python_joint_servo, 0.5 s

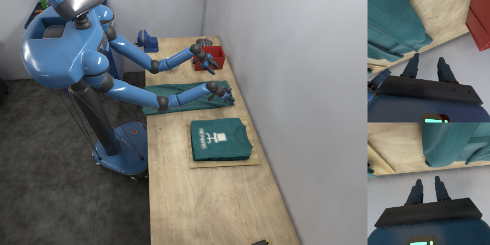R joints -4 46 65 4 -65 -6, 835 -148 971, 72 12 -68, -17 99 0, 32. L joints -10 42 83 -2 -83 -30, 774 99 1014, 67 -9 -74, 50 79 36, 48. Torso joints 605. Base. Camera 349 -1022 1991, 11 57 -81, 99 -15 3
right.servo_j([-0.070, 0.799, 1.143, 0.075, -1.127, -0.102])
right.gripper.move(0.032)
left.servo_j([-0.176, 0.740, 1.445, -0.034, -1.443, -0.528])
left.gripper.move(0.048)
torso.move(0.605)
base.move(0.000, 0.000, 0.000)

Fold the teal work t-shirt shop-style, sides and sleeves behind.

right.servo_j([-0.088, 0.804, 1.105, 0.040, -1.091, -0.058])
left.servo_j([-0.158, 0.785, 1.232, 0.001, -1.231, -0.238])
left.gripper.move(0.039)
